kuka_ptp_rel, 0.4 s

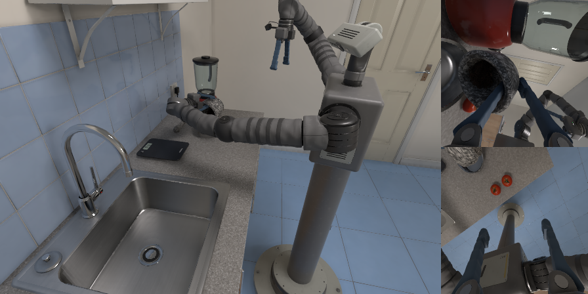R joints 135 49 -85 113 -103 146 -151, 327 -214 1298, 0 0 -100, -22 -98 0, 124. L joints 79 6 -73 35 -56 93 -26, 646 -115 1100, -26 -95 -15, -4 -15 99, 14. Camera 105 993 1563, 34 -78 -52, -91 -41 1

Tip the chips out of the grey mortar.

L: PTP_REL {A1 -4.64, A2 1.14, A3 4.39, A4 1.92, A5 4.08, A6 -2.50, A7 -1.96}
L: GRIP(0.7)
